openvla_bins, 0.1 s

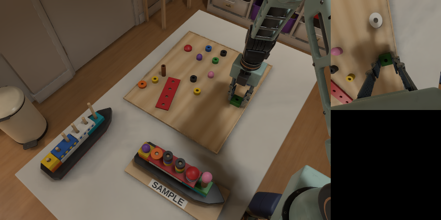R 271 -45 899, 3 56 83, 84 44 -33, 37. Base. Camera 767, -2 -55 -83

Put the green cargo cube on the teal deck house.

127 125 123 128 128 128 45 128 128 128
